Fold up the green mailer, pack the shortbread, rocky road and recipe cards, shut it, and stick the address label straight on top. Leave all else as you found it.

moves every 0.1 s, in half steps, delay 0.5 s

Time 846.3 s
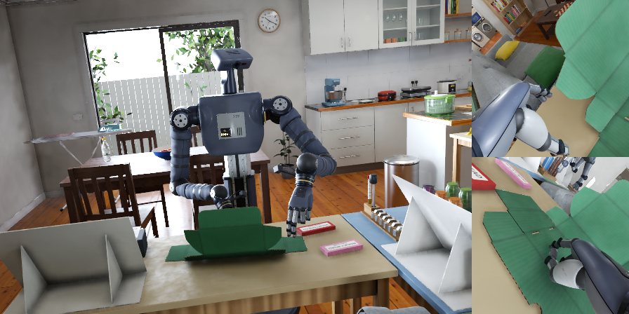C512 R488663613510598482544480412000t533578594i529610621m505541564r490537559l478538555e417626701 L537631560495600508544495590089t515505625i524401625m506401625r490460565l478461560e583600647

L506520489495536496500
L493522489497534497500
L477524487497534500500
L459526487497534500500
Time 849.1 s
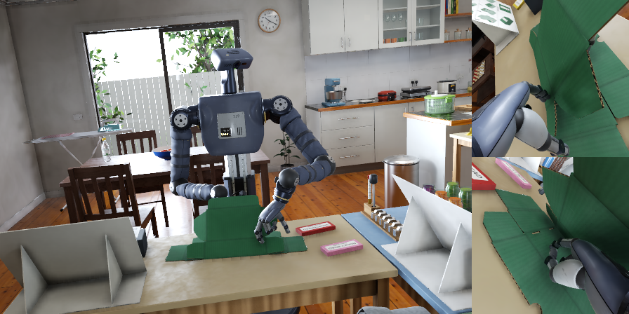C512 R488663613510598482544480412000t533578594i529610621m505541564r490537559l478538555e417625701 L519648587518598501597482517088t515505625i518402625m506401625r490460566l478461560e582603649

Li512499500
L501532511
Li513499500
hold
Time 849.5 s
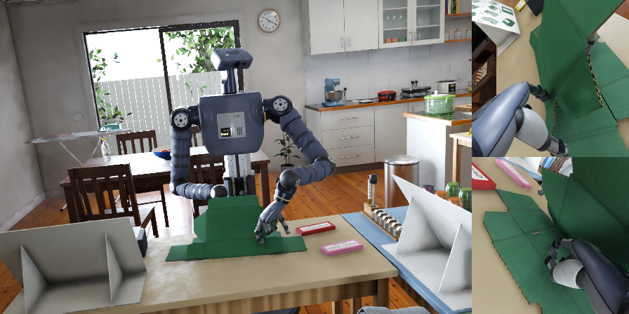C512 R488663613510598482544480412000t533578594i528610621m505541564r490537559l478538555e417626701 L519648587516599500597484518088t515505625i518403625m506401625r490460566l478461560e582603650

Li513498500
Li514499500
Li514499500
Li515499499
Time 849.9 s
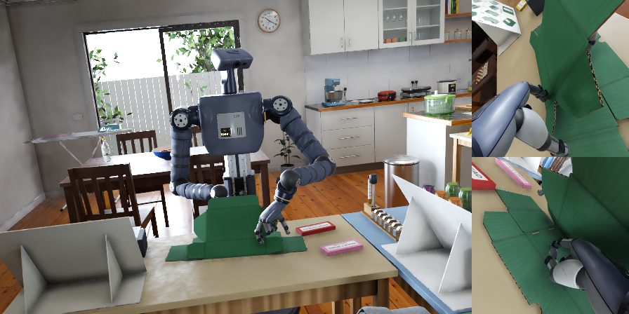C512 R488663613510598482544480412000t533578594i529610621m505541564r490537559l478538555e417626701 L519648587516599500597484518088t515505625i520403625m506401625r490460566l478461560e582603650

Li515499499
Li516499499
hold
hold
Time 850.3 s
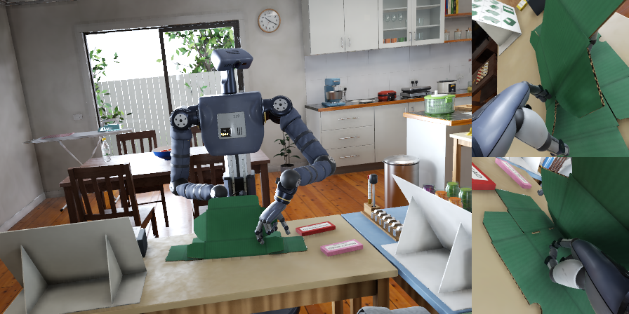C512 R488663613510598482544480412000t533578594i529610621m505541564r490537559l478538555e417626701 L519648587516599500597484519088t515505625i521402626m506401625r490460566l478461560e582603650

hold
hold
hold
Ri498481505
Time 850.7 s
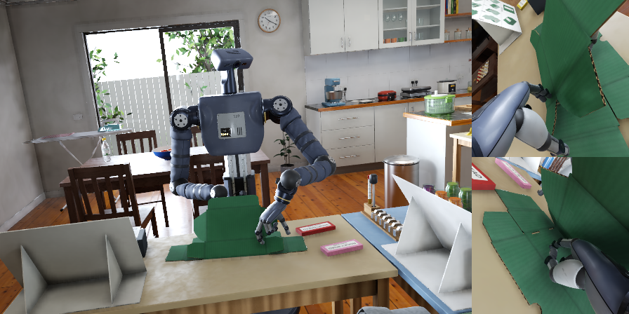C512 R488663613510598482544480412000t533578594i529610621m505541564r490537559l478538555e417626701 L520649586516599500597484519088t515505625i523402625m506401625r490460566l478461560e582603650

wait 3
Li514499500
hold
hold
Ri498482505
Li514498498
hold
hold
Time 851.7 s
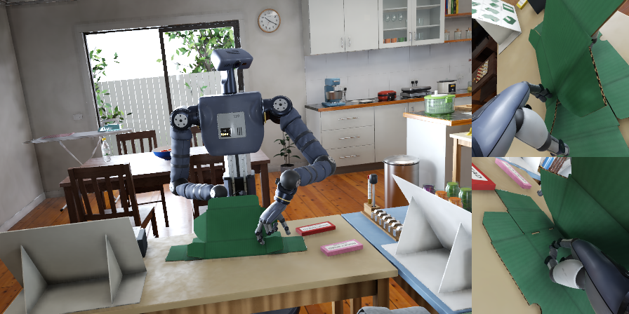C512 R488663613510598482544480412000t533578594i529609622m505541564r490537559l478538555e417626701 L520649586517599500597484519088t515505625i524402626m506401625r490460566l478461560e582603650

Ri498482504
hold
Li513498499
Ri499483504
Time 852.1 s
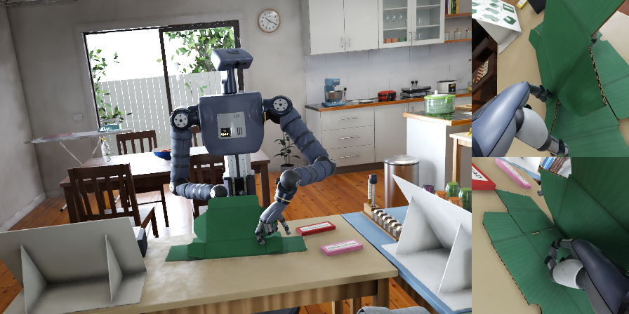C512 R488663613510598482544479412000t533578594i529609622m505541564r490537559l478538555e417626701 L520649586517599500597484519088t515505625i524402626m506401625r490460566l478461560e582603650

hold
hold
hold
hold
hold
Ri499484504
hold
hold
Li512499499
hold
hold
hold
Ri498484505
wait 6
Ri499484504
hold
Li511498500
hold
hold
hold
hold
hold
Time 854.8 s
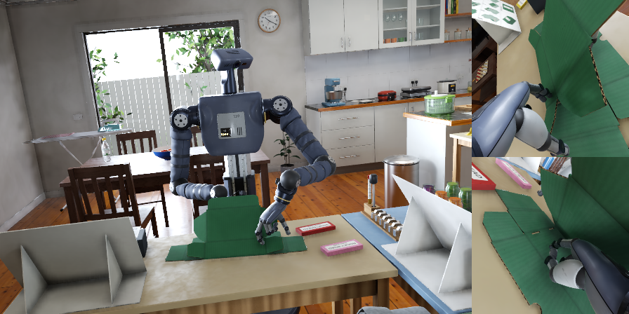C512 R488663613510598482544480412000t533578594i529610621m505541564r490537559l478538555e417626701 L520649586517599500597484519088t515505625i524401625m506401625r490460566l478461560e582603650

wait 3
L495522516512502476500i511498498
L489516517516494464500
L486514517517490460500
Ri498485504 L487512516518490458500i511498499
L489510514518490458500
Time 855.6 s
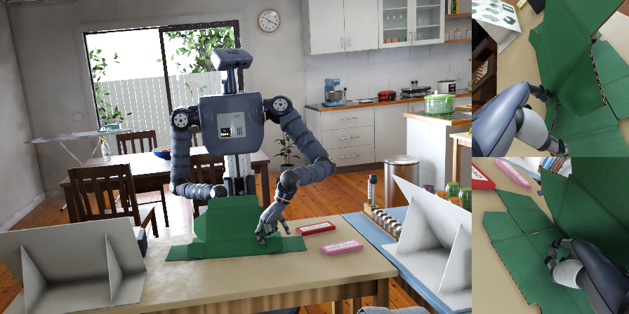C512 R488663613510598482544480412000t533578594i529610621m505541564r490537559l478538555e417626701 L520649586517599500597484519088t515505625i524402626m506401625r490460566l478461560e582603650

L489510514518490458500
L489512514517486463500i511498500
L492512514518482468500
Ri498484504 L496516517518476478500
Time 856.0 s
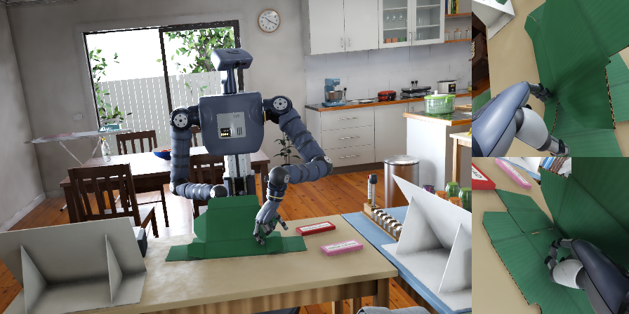C512 R488663613510598482544480412000t533578594i529610621m505541564r490537559l478538555e417626701 L518646587538592511588461528088t515505625i524402625m506401625r490460566l478461560e575601643

L498518519514470486500
L499520520514468488500i509497500
L499520520513468490500
L501522521508470496500i508497499
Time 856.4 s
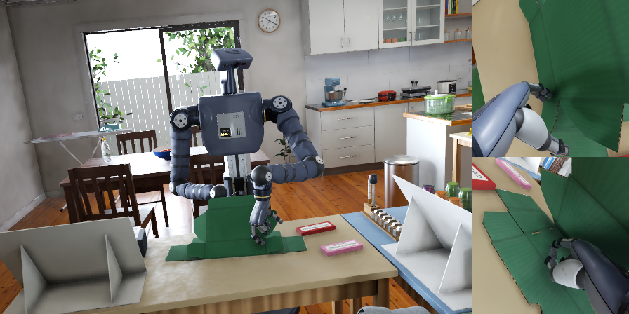C512 R488663613510598482544480412000t533578594i529610621m505541564r490537559l478538555e417626701 L516643588555580524571440536088t515505625i525402625m506401625r490460566l478461560e565599635

L502524522503474503500i508496498
L506526525495478509500
L506528528489482514500i507497498
Ri499484505 L504530527485484516500
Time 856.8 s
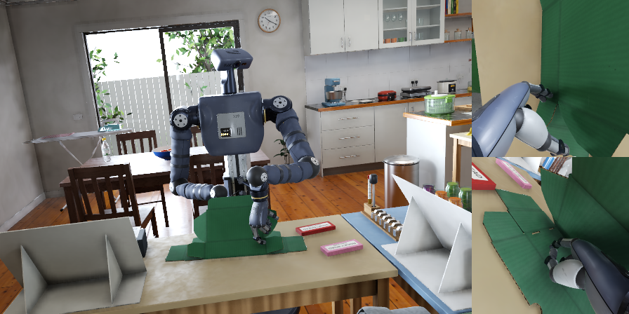C512 R488663613510598482544480412000t533578594i529610621m505541564r490537559l478538555e417626701 L515643590549576541556435552088t515505625i526402627m506401625r490460566l478461560e562600635

L501532524483484515500i505498499
L498530524483482515500
L497530523484480513500i504499500
L495528519484478510500i503502501
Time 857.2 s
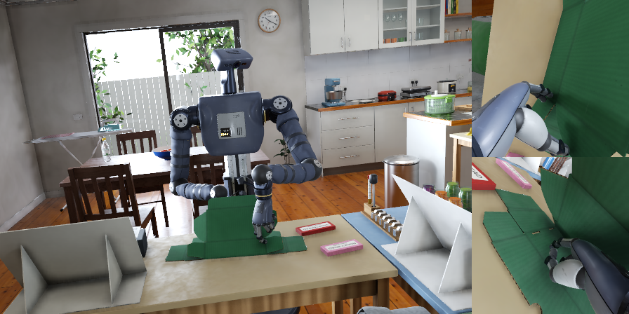C512 R488663613510598482544480412000t533578594i529610621m505541564r490537559l478538555e417626701 L515644593535583543550444566088t515505625i526401626m506401625r490460566l478461560e565603640

L495526516488478506500t502499500i502504501
L498518506503496500500i501505501
Ri499483505 L503512497516518493500
L503510490523528488500t503500500i500507502m500503501
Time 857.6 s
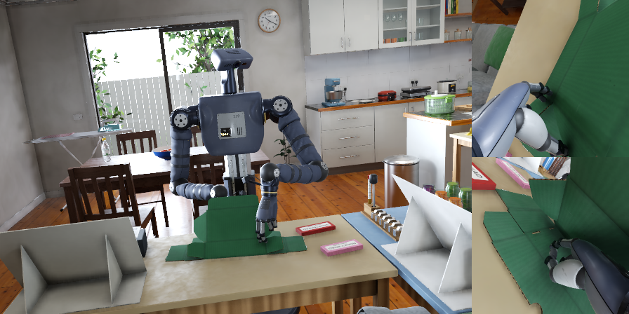C512 R488663613510598482544480412000t533578594i529610621m505541564r490537559l478538555e417626701 L515646596518594531544465582091t514505625i527397624m506401625r490460566l478461560e574609652

L503510490526530487500i499508502m501503500
L505510491524532489500i498508503m500501500
Ri498483504 L506512492520532491500i499509503
L509516495512534494500i499510502m500499500
